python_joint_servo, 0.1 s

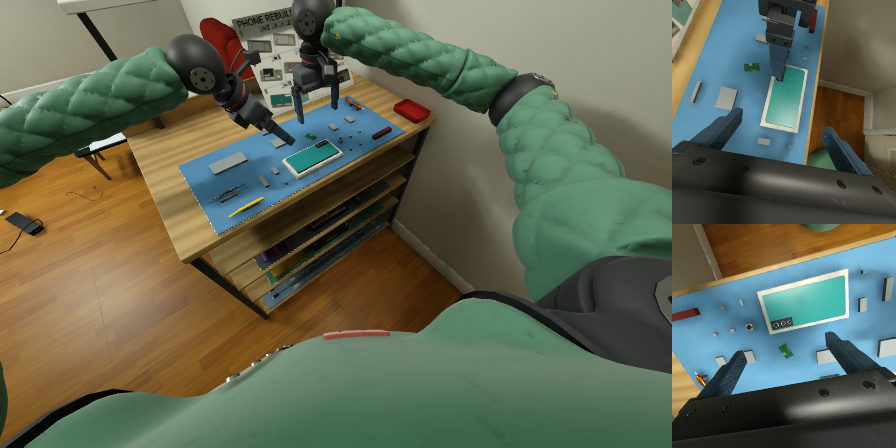R joints 79 37 -71 105 -96 104 41, 763 -118 141, 0 0 -100, -41 91 0, 110. L joints 80 43 -75 123 79 -66 14, 679 4 158, 24 -52 -82, -91 -42 0, 110. Torso joints 580. Base. Camera 133 -17 507, 53 -13 -83, -24 -97 0
right.servo_j([1.384, 0.652, -1.240, 1.827, -1.669, 1.814, 0.713])
right.gripper.move(0.110)
left.servo_j([1.396, 0.754, -1.316, 2.144, 1.384, -1.157, 0.246])
left.gripper.move(0.110)
torso.move(0.580)
base.move(0.000, 0.000, 0.000)

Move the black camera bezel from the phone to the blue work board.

right.servo_j([1.395, 0.658, -1.259, 1.830, -1.662, 1.799, 0.715])
right.gripper.move(0.070)
left.servo_j([1.402, 0.754, -1.311, 2.144, 1.392, -1.161, 0.246])
torso.move(0.579)
